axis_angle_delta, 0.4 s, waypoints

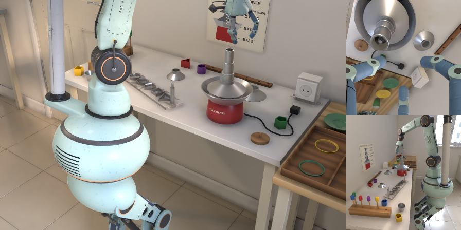R 383 -260 322, 16 -9 -98, 99 0 16, 63, tips 0 -40 147, 34 20 146, -34 20 147. Base. Camera -889 -891 828, 69 51 -52, 59 -80 0

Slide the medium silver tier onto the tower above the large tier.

position: 9.4 -0.8 -7.2; rotation: -0.43 -0.90 0.00 14.4; gripper: 6.4; thumb: 0.0 0.0 0.0; index: 0.1 -0.1 0.0; middle: -0.1 0.0 0.0
